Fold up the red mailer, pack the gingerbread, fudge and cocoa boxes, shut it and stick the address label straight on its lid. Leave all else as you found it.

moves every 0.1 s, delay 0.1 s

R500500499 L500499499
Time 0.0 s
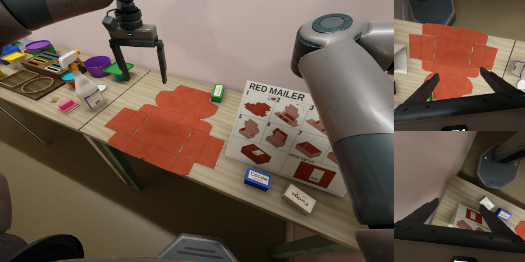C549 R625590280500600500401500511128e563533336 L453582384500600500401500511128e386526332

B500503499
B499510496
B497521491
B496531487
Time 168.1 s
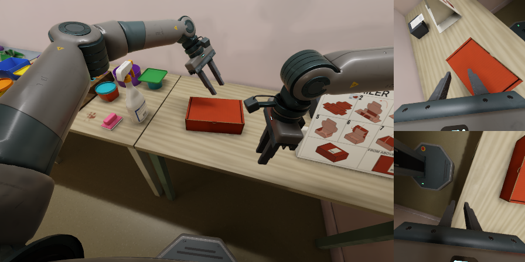C549 R548605316499600497511503599028e631529306 L523605404554583486442525422053e431540350

L506494485484480498500
L507494484485481498496
L506495485485481497500
R499500499 L506495486485481497497
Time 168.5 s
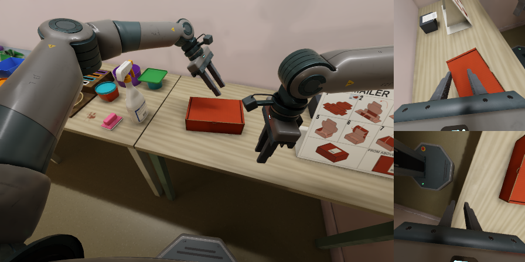C549 R547606317499600497511503599028e631529306 L526604399560579485465509407049e427538349

L506495486485480497500
L506494485485481498500
L506494485485481498500
L506494485485481498496
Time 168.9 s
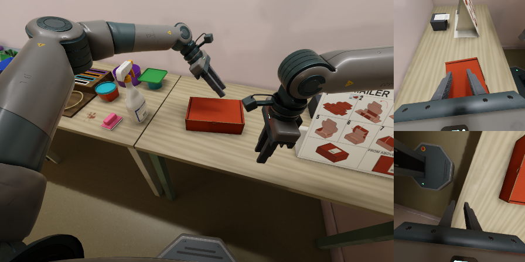C549 R547606317499600497511503599028e631529306 L528603395565575485484495401046e422537348

L506495485485480497500e489493497
L506495485485480497497
L506495485485481497500
L506494486485481497500
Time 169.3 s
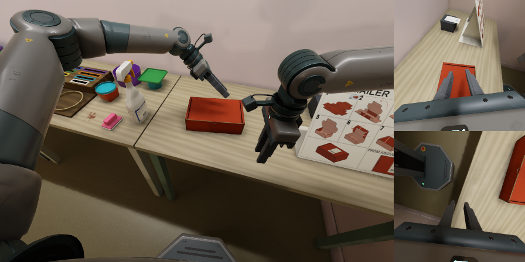C549 R547606317499600497511503599028e631529306 L530601390571570489508476403039e418534347

L506495486485481498500
L506495486485481498496
L506495485485481498500
L506495486485481498500
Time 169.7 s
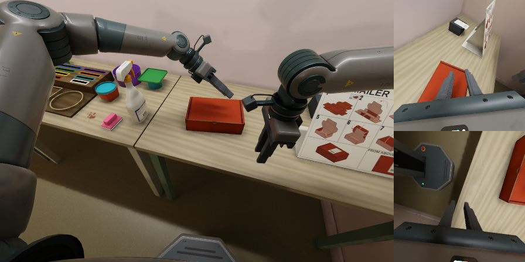C549 R547606318499600497511503599028e631529306 L532600386574566493528459413035e415530345

L505496488488485498500
L503497492492489498500
hold
L500498497498498500497
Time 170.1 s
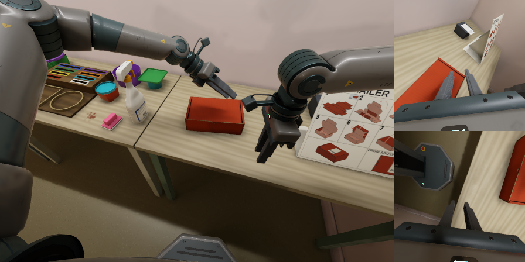C549 R547606318499600497511503599028e631529307 L534599383576564497540449424035e413526344

L500499498
hold
L500499499500500500500
hold
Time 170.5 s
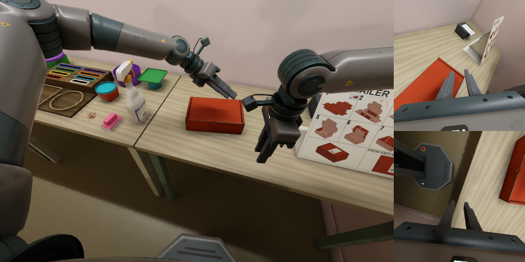C549 R547606318499600497511503599028e631529306 L534599383577564497541447426032e413525344

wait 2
B500497500
B501487500
B502473501
B504460502
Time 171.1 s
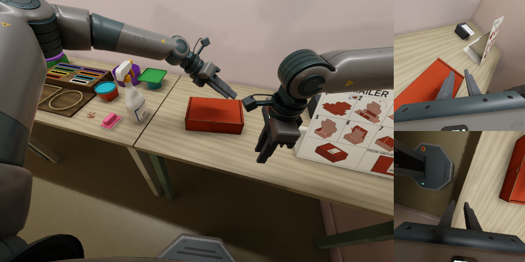C549 R548606318500600497511503599028e632529306 L535599382577564497541447426032e415525344

B505450502
B505443502
B505439502
B505440502
